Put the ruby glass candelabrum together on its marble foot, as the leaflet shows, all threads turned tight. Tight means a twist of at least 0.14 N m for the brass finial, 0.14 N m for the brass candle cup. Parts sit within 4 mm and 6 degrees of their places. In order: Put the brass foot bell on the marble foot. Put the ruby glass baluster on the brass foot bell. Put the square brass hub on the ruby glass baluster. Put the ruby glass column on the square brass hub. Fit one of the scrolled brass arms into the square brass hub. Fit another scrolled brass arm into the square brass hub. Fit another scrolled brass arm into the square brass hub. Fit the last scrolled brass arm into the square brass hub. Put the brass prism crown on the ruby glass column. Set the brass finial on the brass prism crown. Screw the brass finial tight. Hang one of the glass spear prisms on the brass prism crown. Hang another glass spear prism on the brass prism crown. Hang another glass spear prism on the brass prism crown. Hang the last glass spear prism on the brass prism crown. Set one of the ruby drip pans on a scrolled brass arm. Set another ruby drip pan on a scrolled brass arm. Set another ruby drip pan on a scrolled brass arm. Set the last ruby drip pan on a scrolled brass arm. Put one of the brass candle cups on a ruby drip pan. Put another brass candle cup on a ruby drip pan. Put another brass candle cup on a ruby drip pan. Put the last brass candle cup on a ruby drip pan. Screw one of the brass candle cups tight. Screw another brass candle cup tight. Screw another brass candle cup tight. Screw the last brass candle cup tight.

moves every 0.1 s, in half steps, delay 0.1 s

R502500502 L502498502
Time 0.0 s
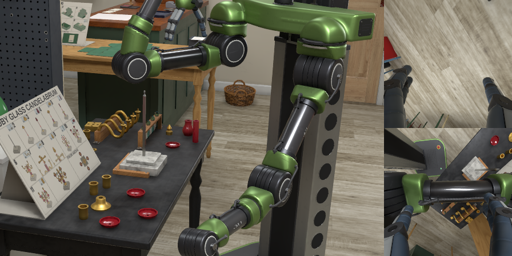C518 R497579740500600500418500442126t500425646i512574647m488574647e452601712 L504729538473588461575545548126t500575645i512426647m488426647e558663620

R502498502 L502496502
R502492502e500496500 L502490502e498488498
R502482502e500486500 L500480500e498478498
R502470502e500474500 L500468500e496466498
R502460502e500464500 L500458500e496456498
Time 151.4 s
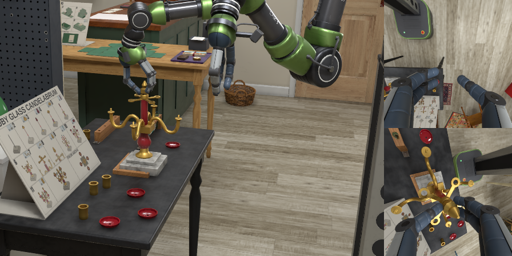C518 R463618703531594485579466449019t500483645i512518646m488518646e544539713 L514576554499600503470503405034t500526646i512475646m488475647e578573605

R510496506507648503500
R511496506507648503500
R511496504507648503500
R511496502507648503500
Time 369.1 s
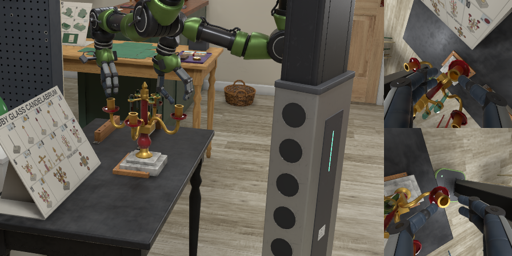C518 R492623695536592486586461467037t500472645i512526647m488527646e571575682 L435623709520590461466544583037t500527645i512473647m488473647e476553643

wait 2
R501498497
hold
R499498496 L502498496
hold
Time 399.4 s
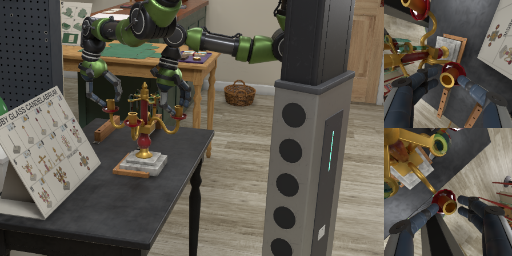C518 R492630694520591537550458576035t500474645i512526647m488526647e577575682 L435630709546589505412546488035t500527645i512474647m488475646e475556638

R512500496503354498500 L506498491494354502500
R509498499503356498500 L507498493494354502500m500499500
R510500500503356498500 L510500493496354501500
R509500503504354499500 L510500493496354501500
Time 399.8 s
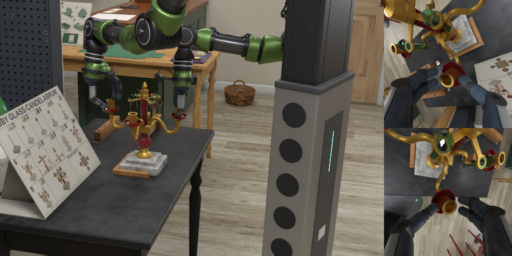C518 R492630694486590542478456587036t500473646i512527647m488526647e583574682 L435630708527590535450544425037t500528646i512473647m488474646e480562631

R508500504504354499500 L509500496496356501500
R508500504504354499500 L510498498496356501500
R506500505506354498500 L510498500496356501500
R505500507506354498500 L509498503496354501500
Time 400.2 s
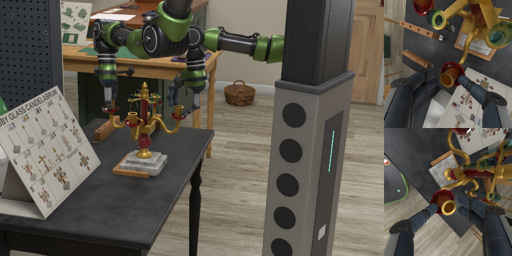C518 R493630695459589520421454542036t500473646i512527647m488526647e588574680 L436630708493591541521542412037t500528646i512473647m488474646e484564629

R503498508506354498500 L508498504496354501500
R500498507506354498500 L508500504494354499500
R499498506506354498500 L505498504497354499500
R497500507506354498500 L505498507497354499500
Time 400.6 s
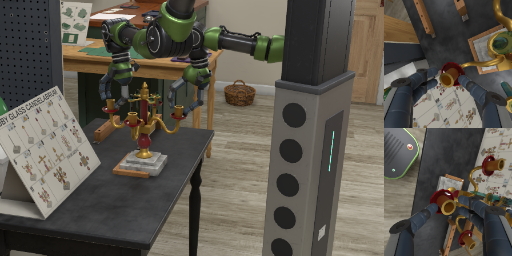C518 R493630695457589485417454469036t500473646i512527647m488526647e586574679 L436630709465592520580540455037t500528646i512473647m488474646e485563632

R496500505507356500500 L503498505497354499500
R495500503507358500500 L502498506496356501500
R494498502507374500500 L501498504497372499500
R496498501504396499500 L501498504498396501500
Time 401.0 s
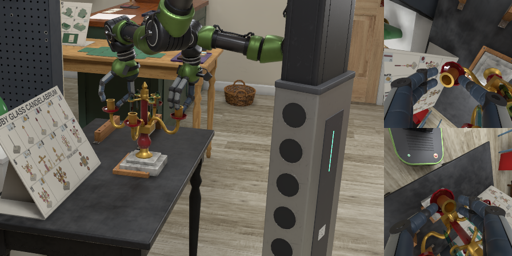C518 R492630696480590461467456417036t500473646i512527647m488526647e580575680 L436630709462591486587541527037t500528646i512473647m488474646e483559638

R497498499504434499500 L501498502500434500500
hold
hold
R502498499500498500500
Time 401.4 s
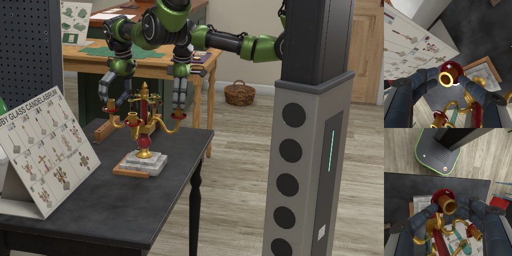C518 R492630696497591458500458409036t500473646i512527647m488526647e577575681 L436630710470591472571541557037t500528646i512473647m488474646e482557640

R502498499
hold
hold
hold
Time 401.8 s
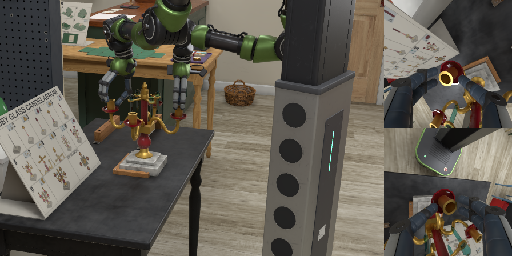C518 R492630696497591458500458409036t500473646i512527647m488526647e577575681 L436630710470591472571541557037t500528646i512473647m488474646e482558640

hold
R501498494
hold
hold
hold
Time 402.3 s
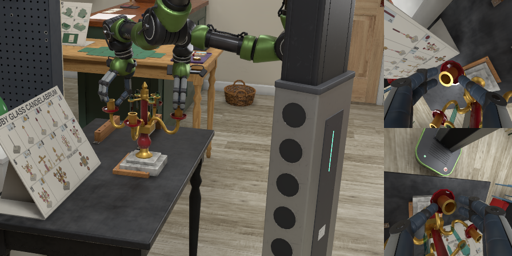C518 R492630696497591458500458409036t500473646i512527647m488526647e577575681 L436630710470591472571541557037t500528646i512473647m488474646e482558640

hold
R500504500t500509500i500491500m500492500 L501506497t500491500i500509500m500508501
R500510500t500512500i500488500m500488500 L501510497t500487500i500513500m500511501
R500510500t500502500i500498500m500499500 L501510497m500512500
Rt500504498i500497499m500497499 Lt500497499i500503499m500503499
Rt500507496i500494497m500495497 Lt500495497i500506497m500503498
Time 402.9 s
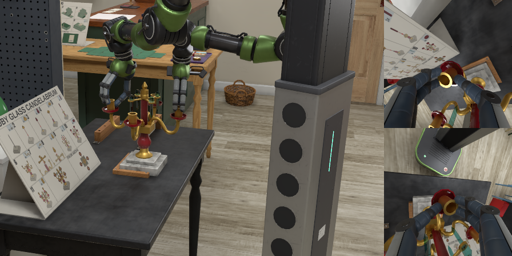C518 R492631696497591458500458409024t500479646i512521647m488520647e577575681 L436631710470591472571541557022t500519647i512480648m488481648e481557640

Rt500511496i500491497m500492497 Lt500490495i500509495m500506496
Rt500509497 Lt500492497i500508497m500505498
R502498499500504500500 L501500497500504500500t500495498i500506498m500504499
R503498498498526501500 L502498496500526500500
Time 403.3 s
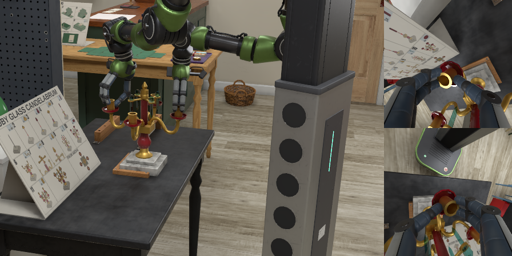C518 R492631696497591458500458409020t500482644i512520646m488519646e577575681 L436632710470591473571541557021t500519645i512481647m488481646e481557640

R505500497498556501500 L504498495500556500500
R508500494497592502500 L504498492503592501500m500503499
R510500493496620501500 L503498491504620499500
R510498493496636501500 L501500487504636499500t500493498i500507498m500504499
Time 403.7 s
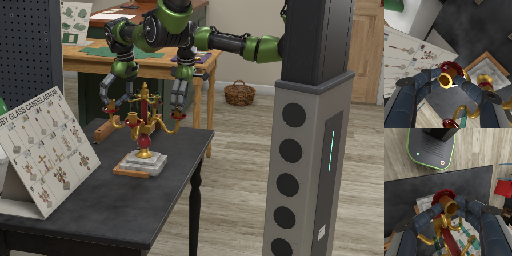C518 R492632696478590462463456418020t500482644i512520646m488519646e581575680 L436631709461592489589540523021t500519645i512481647m488481646e484560636

R509498492494644499500 L500500486504644499500m500504498
R506498491494646499500 L498500487504646499500t500491497i500508497m500505498
R505500489494646499500 L496498488503646498500
R503500491496646501500 L493500490502646499500t500490497i500509497m500505498
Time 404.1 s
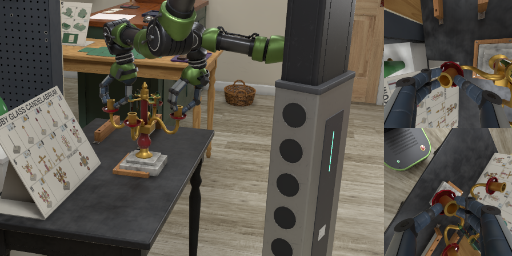C518 R493631695456589488415455473020t500482644i512520646m488519646e587574679 L436631708467592523577540451020t500519644i512481646m488482646e485564630

R500500490496646501500 L493498493503646501500t500491497
R499500491494646502500 L491500494504646499500
R496500491494646502500 L492498496504646499500
R493500493494646502500 L491500497504646499500
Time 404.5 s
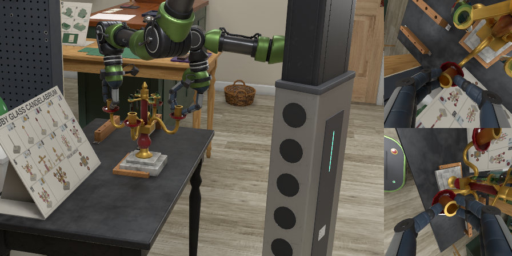C518 R493631694460589523423454545020t500482644i512520646m488519646e587574681 L435632708496591542517542411020t500519644i512481646m488482646e483564629

R490500492494646502500 L492498498504646499500
R488498494494646502500 L493500500504646499500
R488498494494646502500 L494498502503646501500
R488498496495646503500 L495500503504646502500
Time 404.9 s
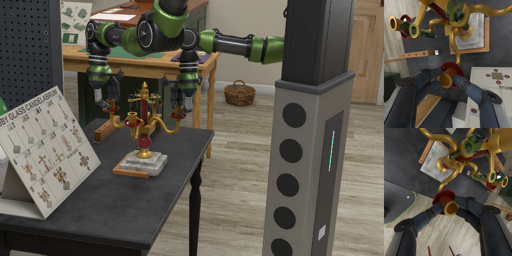C518 R492631694489590543482456588020t500482644i512520646m488519646e581575682 L435632708530590533446544429020t500518644i512481646m488482646e478560633

R487500499495646503500 L497498507506646501500
R490500502495646503500 L497498507506646501500
R491500504495646503500 L500498507504646499500
R492498506495644503500 L503498508504646499500
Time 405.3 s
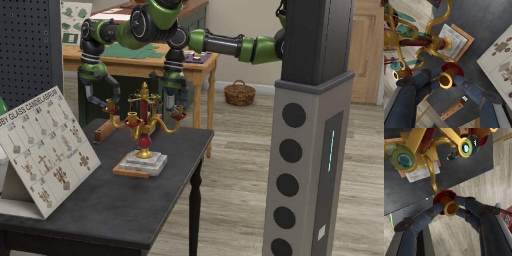C518 R491631694523591535554458573020t500482644i512520646m488519646e574575682 L434632709546589502411546493020t500519644i512481646m488482646e473554640

R495498506497642502500 L506498508504642499500
R496498505497626502500 L505498507504626499500
R498498504498602501500 L505498504504602499500
R498500501498566501500 L504498502504566499500
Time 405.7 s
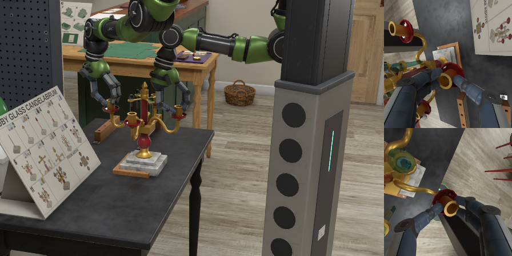C518 R491631695539592509590460518020t500482644i512520646m488519646e571575682 L434632710536589472430546555020t500518644i512481646m488481646e472549646

L503498498
hold
L502498496502504499500t500492498i500511496m500504499
R502498499 L501498497
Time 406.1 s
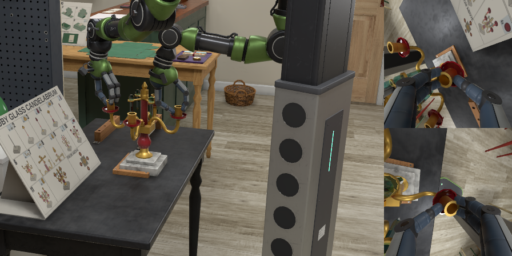C518 R490631695540592502592460505020t500482644i512520646m488519646e570575683 L435632710532589468439545565019t500518644i512481647m488483645e473549646

L501498497
hold
Rt500504499i500496499m500497499 Lt500496499i500506498m500502500
R502500499500502500500t500501500i500500501m500500501 L502498496500502500500t500501500i500501500m500501500
R502498496500490507500t500499500i500502500m500502500 L502494496503490505500t500502500i500499500m500498500
R504494495498464518500t500497500i500503500m500503500 L503492493510464515500t500503500i500498500m500497500
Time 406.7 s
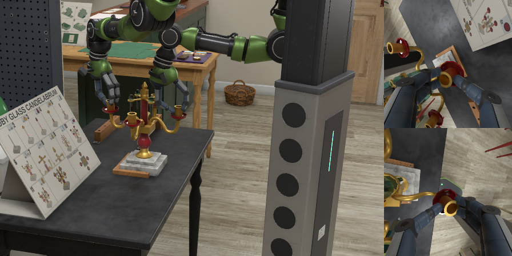C518 R491631695539592503592461505022t500481645i512521647m488520646e571575682 L435632710531590468439545566021t500519644i512479647m488483646e473550645

R508494494494432533500t500496499i500503499m500504499 L503492491518432529500t500504500i500496500m500495500
R511498495486406546500t500494500i500505500m500505500 L506498488522406543500t500505500i500494499m500494500
R512504496479396551500t500494501i500504500m500505500 L509502489521396551500t500505500m500494500
R509506499475402549500m500503501 L509506492515402553500t500504501i500497500
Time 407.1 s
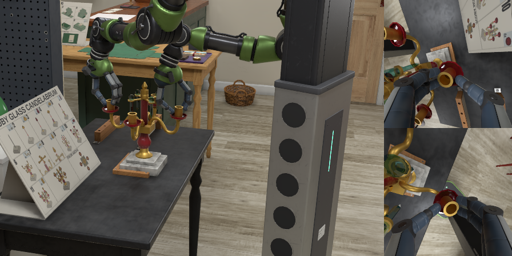C518 R491631695520598509588478541030t500477644i512525646m488524646e583574680 L435631709524596488413527541030t500524645i512475647m488477646e483561634

R504506502477420538500t500497501 L505506497509422545500t500503501i500499500m500497501
R499506503484450523500 L500506500503452529500
hold
L498502501501492504500t500501500
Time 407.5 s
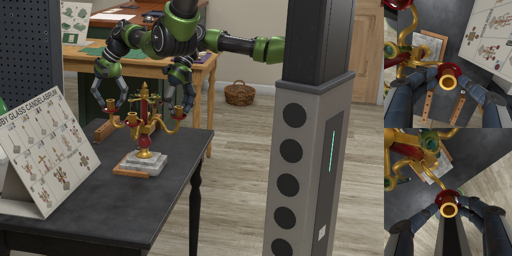C518 R492632695497600501565501576036t500473645i512526646m488526647e585574677 L435632709504600499400504502037t500527645i512473647m488473647e488564632

L501498497
R502498496
hold
hold
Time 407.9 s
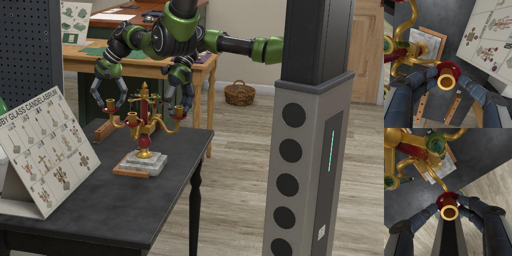C518 R491633695497600500564502577036t500473645i512526646m488526647e585574677 L435633709503600500400503500037t500528645i512473647m488473647e488564632

hold
L500500500
R502500499
R502500499 L502500499
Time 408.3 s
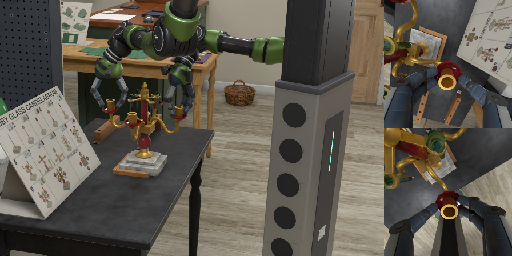C518 R491633695497600500564502577036t500473645i512526646m488526647e585574677 L435633709503600499400503500038t500528645i512473647m488473647e488564632

hold
hold
R503498498t500507500i500494500m500493500 L502498496t500493500i500507500m500507500
Rt500512500i500488500m500488500 L501496494t500488500i500512500m500512500
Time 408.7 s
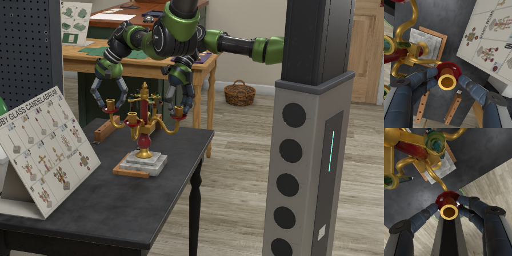C518 R491633695497600500564502577036t500473645i512526646m488526647e585574677 L435633709503600500400503500037t500528645i512473647m488473647e488564632

R503498498i500488500 Lt500488500i500512500m500512500
Rt500506498i500495499m500495499 Lt500494498i500505498m500505498
Rt500512495i500492497m500490496 Lt500488494i500510496m500510496
Rt500520490i500486494m500484493 Lt500480490i500516493m500516493
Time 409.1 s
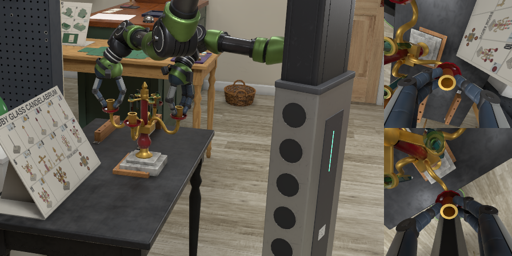C518 R492633695497600500564502577019t500481645i512518647m488518647e586574677 L435632709503600500400503500019t500518645i512482647m488482647e489564632

Rt500521490i500485494m500483493 Lt500479490i500517493m500517493
Rt500522490i500483494m500482493 Li500518493m500517493
Ri500483493
R503498498500504500500 L501498497500504500500m500517493
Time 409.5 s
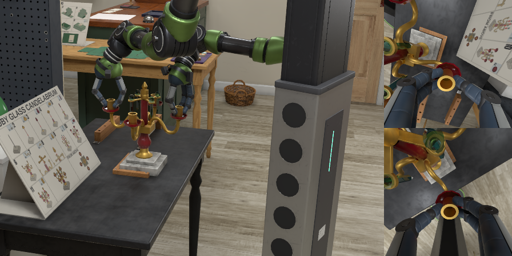C518 R492633695497600500564502577015t500484644i512516646m488517646e586574677 L435633709503600499400503500016t500516644i512483646m488483646e489564632

R503498498500522500500 L501498497500524500500
R502498499498548501500 L502498499502548499500
R502498499497578499500 L502498499502580499500
R502498499497600499500 L503498498504600499500
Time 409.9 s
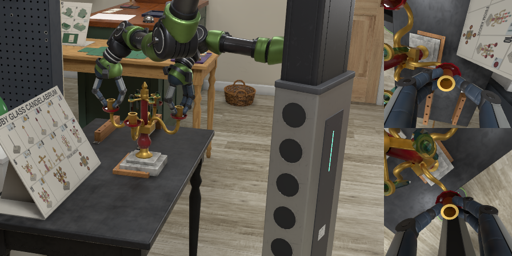C518 R492633695497600500579502561015t500484644i512516646m488517646e589573676 L435633709504600499402504521016t500516644i512483646m488484645e489565629

R501496497497602502500 L502498496504602502500
R502496496498588504500 L501498497506588501500i500519492m500513495
R501496497499558503500 L499498498504558502500
Li500523491m500509497
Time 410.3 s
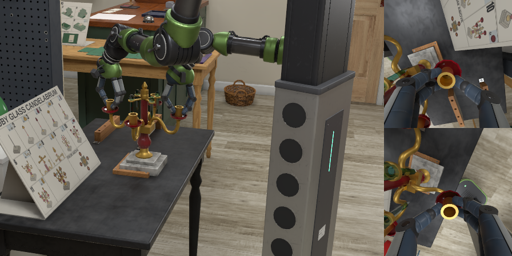C518 R492633695497600500599503515015t500484644i512516646m488517646e595572677 L436633709503600499425503566013t500515643i512480646m488490644e490568623

hold
hold
L498496497t500482492i500525490m500507497
hold
hold
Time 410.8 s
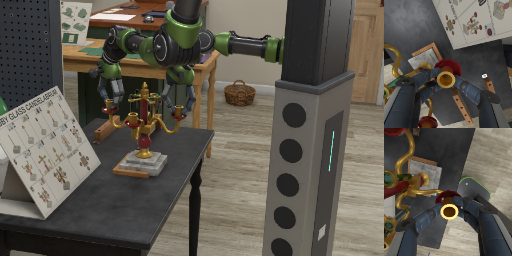C518 R491633695497600501599503511015t500484644i512516646m488517646e595572677 L435633709503600499428503569012t500514643i512480646m488490644e490568623

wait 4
Rt500512495i500491497m500489496
Rt500501500i500499500m500499500
Rt500499500i500501500m500501500 Li500526489
Rt500498500i500503500m500503500
Rt500497500i500504500m500504500
Rt500493500i500508500m500507500
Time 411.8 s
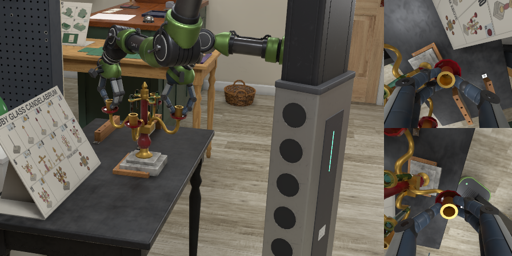C518 R492633695497600501599503511022t500480645i512519646m488520646e595572677 L435633709503600499427503569012t500514643i512480646m488490644e490568623

Rt500492500i500508500
Rm500505500
hold
hold
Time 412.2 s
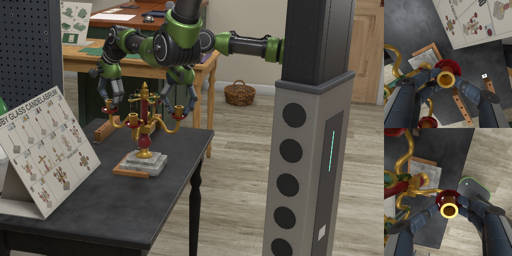C518 R492633695497600501599503511036t500473645i512526646m488526647e595572677 L435633709503600499427503569012t500514643i512480646m488490644e490568623

R501498497500490500500t500500501
R502494496500468500500
R502494496503440501500
R501496497503410501500 Lt500482493i500527488m500506498
R499500496503398501500
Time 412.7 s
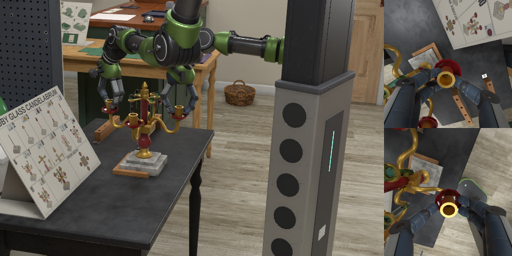C518 R492632695497600501595502530037t500473646i512527646m488526647e593572676 L435633709503600499427503569012t500514643i512480646m488490644e490568623

R499502496503402501500
R498502497501424502500
R501500497500454500500
hold
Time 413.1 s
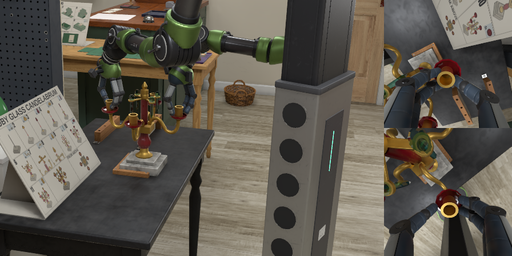C518 R492632695496600501568502574037t500473646i512527646m488526647e586574677 L435633709503600499427503569012t500514644i512480646m488490645e490568623

hold
hold
hold
R498500501t500508500i500493500m500493500
R499500503t500512500i500489500m500488500 L499496498500502500500
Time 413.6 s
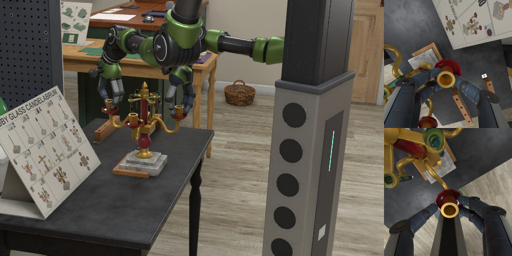C518 R492632695497600500564502577036t500473646i512527646m488526647e585574677 L435633709503600499427503569012t500514644i512480646m488490645e490568623

R499500503i500489500
Ri500496500m500495500
Rt500500499i500499500m500500499
Rt500510496i500495498m500492497
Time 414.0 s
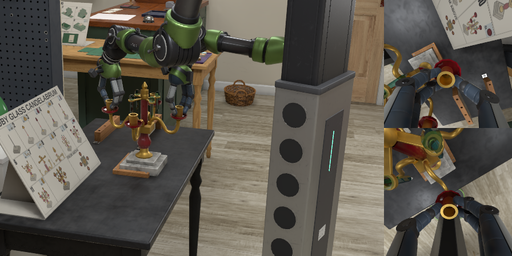C518 R492633695497600500564502577020t500481646i512518647m488519647e585574677 L435633709503600499428503569012t500514644i512480646m488490645e490568623

Rt500518492i500488496m500485495
Rt500525488i500482493m500480492
Rt500521490i500484494m500482493 Lt500483492i500527487m500505498
R501498497500504500500t500516493i500488496m500486495
R501498497500524500500
R501498497500548500500
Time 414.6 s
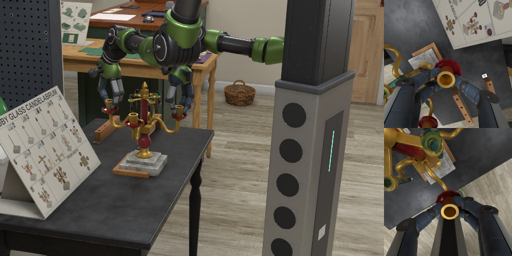C518 R492633695497600500566502575016t500484645i512517646m488518646e585574677 L435633709503600499428503569012t500514644i512480646m488490645e490568623

R502498499498580501500m500485495
R502498499498600501500t500517493i500488495m500484494
R502498499497600502500t500519492i500487495m500482493
R502498499497586502500t500522490i500486494m500480492
